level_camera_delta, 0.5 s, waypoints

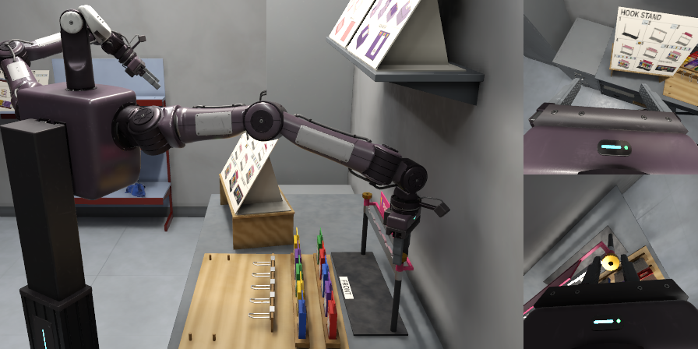R 336 604 1107, 0 100 -1, -55 0 -84, 37. L -399 317 1928, 68 72 16, 23 0 -97, 110. Base. Camera 827, 0 33 94, 100 0 0

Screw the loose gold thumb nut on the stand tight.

R499501500500500500489 L500500500 B500500500
